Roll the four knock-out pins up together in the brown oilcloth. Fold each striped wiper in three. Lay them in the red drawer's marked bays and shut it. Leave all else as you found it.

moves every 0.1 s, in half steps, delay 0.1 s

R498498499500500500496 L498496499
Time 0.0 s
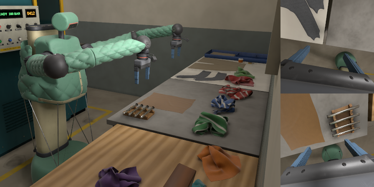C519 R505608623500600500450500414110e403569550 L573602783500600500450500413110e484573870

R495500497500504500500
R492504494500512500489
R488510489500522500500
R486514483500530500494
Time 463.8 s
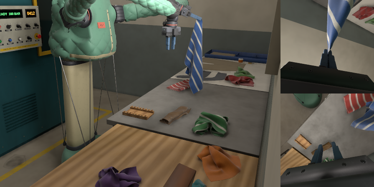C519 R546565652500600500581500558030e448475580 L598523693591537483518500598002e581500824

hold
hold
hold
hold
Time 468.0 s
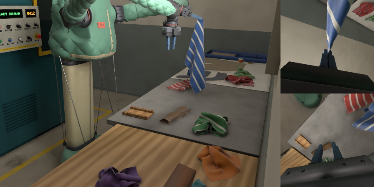C519 R546565652500600500581500558030e448475580 L601522696595529486514499599002e581500825

L530482529497488470500e500498506
L532482530498488467500e500502500
L532482530498488467500e500504500
L530484529498488467500
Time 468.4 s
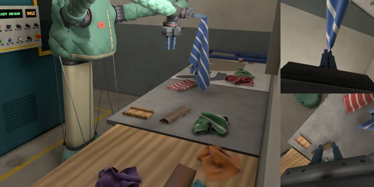C519 R546565652500600500581500558030e448474580 L608518701600507494506499600002e580500827

L528482529498488467500
L527482525499488469500
L519484521499490475500
L513490515499494484500
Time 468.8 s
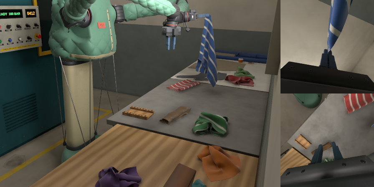C519 R547565652500600500581500558030e448475580 L614516707599486501498499600002e580500829

L504492507500496492500
hold
hold
hold
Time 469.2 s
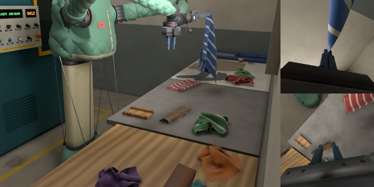C519 R547565652500600500581500558030e448475580 L615515708598483503497500600002e580500829

hold
hold
hold
hold
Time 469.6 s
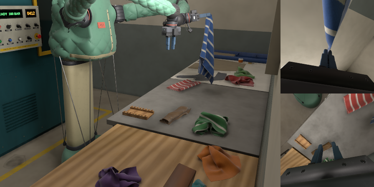C519 R547565652500600500581500558030e448475580 L615515708598483503497500600002e580500829

hold
hold
hold
hold
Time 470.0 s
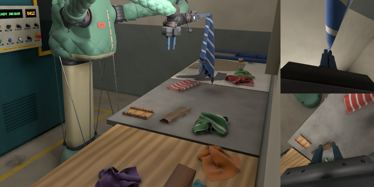C519 R547565652500600500581500558030e448475580 L615515708598483503497500600002e580500829

hold
hold
hold
hold
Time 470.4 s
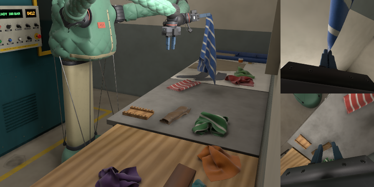C519 R547565652500600500581500558030e448475580 L615515708598483503497500600002e580500829

hold
hold
hold
hold
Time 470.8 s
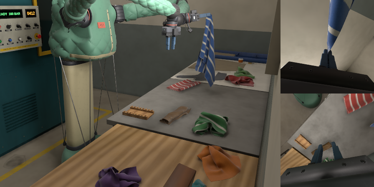C519 R547565652500600500581500558030e448475580 L615515708598483503497500600002e580500829

hold
hold
hold
hold
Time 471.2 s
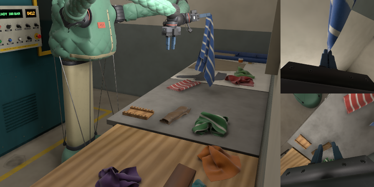C519 R547565652500600500581500558030e448475580 L615515708598483503497500600002e580500829

hold
hold
hold
hold
